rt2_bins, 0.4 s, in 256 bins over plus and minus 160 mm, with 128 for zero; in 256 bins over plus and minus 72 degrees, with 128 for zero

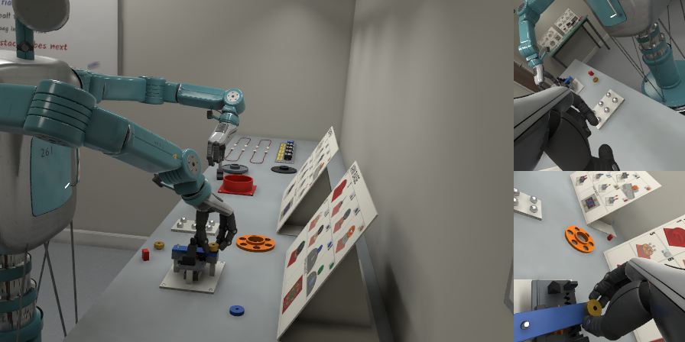R 555 -83 82, 0 0 -100, 72 70 0, 21, tips 15 28 125, 24 65 126, 6 65 125. L 469 397 146, 0 0 -100, 18 98 0, 20, tips 17 -22 106, 17 -72 107, 6 -43 74. Base. Camera 733 -1152 533, -8 97 -24, 99 10 7

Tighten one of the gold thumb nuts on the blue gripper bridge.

0 127 128 128 128 128 86 251 132 154 115 126 114 122 128 116 122 128 128 128 128 128 128 202 128 128 128 128 128 128 128 128 128 128 128 128
